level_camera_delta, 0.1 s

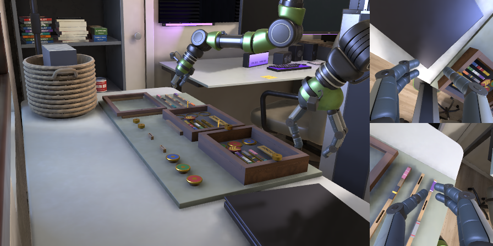R -26 369 1577, -27 78 56, 59 -33 74, 13, tips 0 -15 146, 12 14 147, -12 15 147. L 290 307 742, 0 100 0, -81 0 59, 47, tips 0 32 145, 12 -32 147, -12 -32 147. Base. Camera 1196, 1 33 94, 100 -2 0

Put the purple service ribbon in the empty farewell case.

R497524521505499501500t500500500i500500499m500500500 L500500500500500500501t500500500i500500501m500500501 B500500500
